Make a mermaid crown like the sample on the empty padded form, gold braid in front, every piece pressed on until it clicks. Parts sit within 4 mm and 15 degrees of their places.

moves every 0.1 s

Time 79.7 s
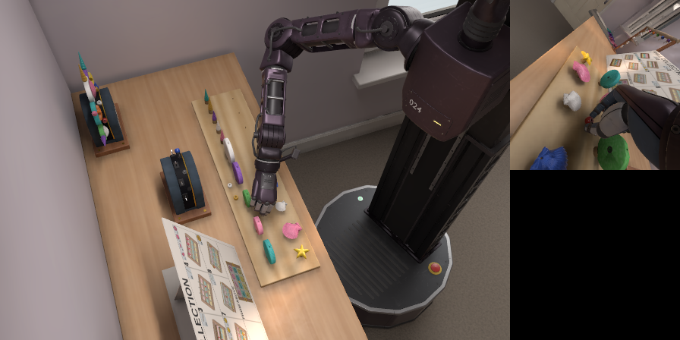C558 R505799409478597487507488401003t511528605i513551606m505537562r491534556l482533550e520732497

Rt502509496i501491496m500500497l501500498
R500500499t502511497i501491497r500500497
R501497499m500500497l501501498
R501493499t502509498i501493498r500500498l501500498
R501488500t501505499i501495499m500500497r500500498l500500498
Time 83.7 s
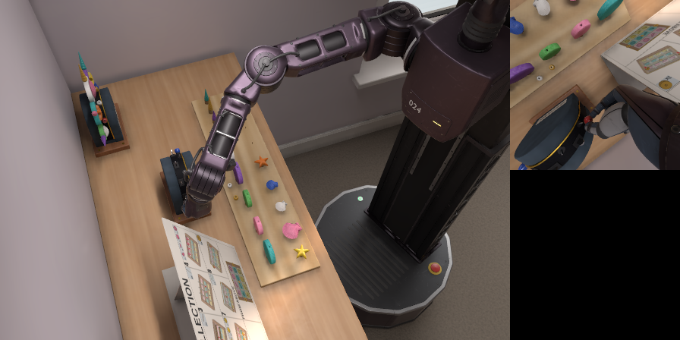C558 R461771404452558566519580443002t512529605i514550606m506537556r492535550l482534545e505701441

R499501504
R500501502
R501501502
R501501502
R501500502
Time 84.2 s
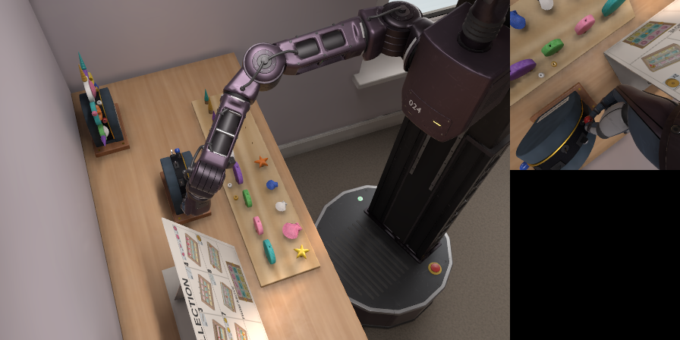C558 R460772406451558565519580443002t512529605i514550606m506537556r492535550l482534545e505701442

hold
hold
hold
R500501502t501508497i501490496m500500501l500500501
R500502505t501509497i501489496m500500499r500501499l500500499
R499503506t502510497i502488496m500501498r500501498
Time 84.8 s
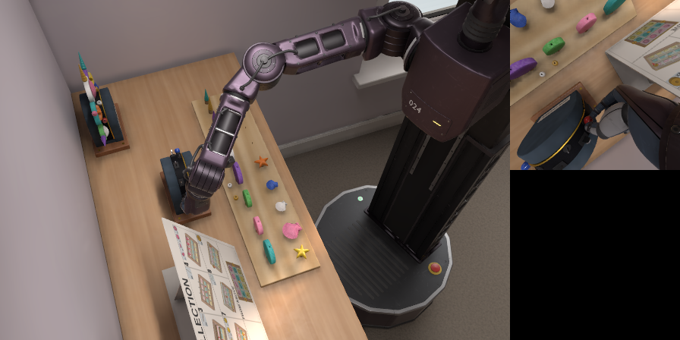C558 R460773407451558565519580443001t512529604i513549605m506537556r492535550l482534545e504701443

R499503506t502511497i502490497m500500498
R499503507t502513496i502487496m500501498r499501498l500501499
R499504508t503515495i502485494l500501499
R499504507t504517494i503483493
R500503505t505519493i503481491
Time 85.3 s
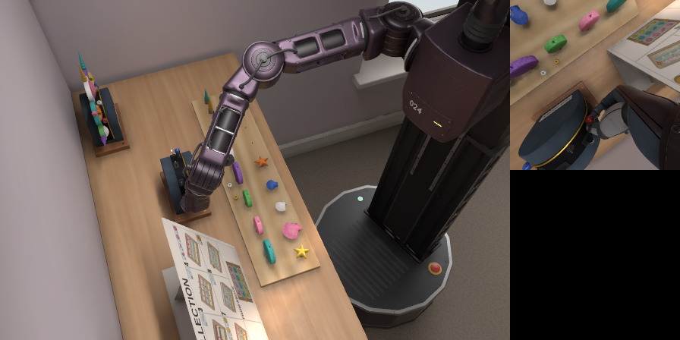C558 R459774408450558565519580443001t510530604i513549605m506538553r491536548l482535543e504701444

R501501502t506521492i504479490
R502499500i502478489r500500499
R503497499t507521491
R503496498t508521491i503480490
R503496497
